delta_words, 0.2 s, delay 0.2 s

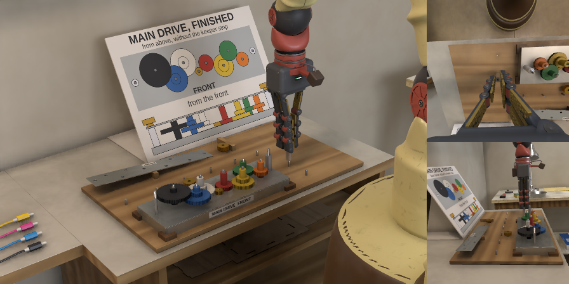R 141 658 1389, 0 100 0, -80 0 -59, 11. Camera 732, -1 43 90, 100 3 0

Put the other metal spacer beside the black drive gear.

R left 9 up 73 near 9 tipaway 0 close 11
